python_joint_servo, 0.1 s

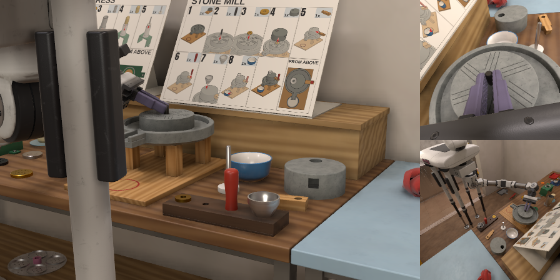R joints -58 70 67 77 57 82 67, 822 45 151, 12 -89 -45, -99 -13 0, 10. Torso joints 573. Camera -526 -517 435, 92 30 -24, 31 -95 -1
arm.servo_j([-1.020, 1.220, 1.163, 1.345, 0.990, 1.431, 1.169])
arm.gripper.move(0.010)
torso.move(0.573)

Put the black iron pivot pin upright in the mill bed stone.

arm.servo_j([-1.020, 1.218, 1.164, 1.345, 0.991, 1.431, 1.170])
arm.gripper.move(0.030)
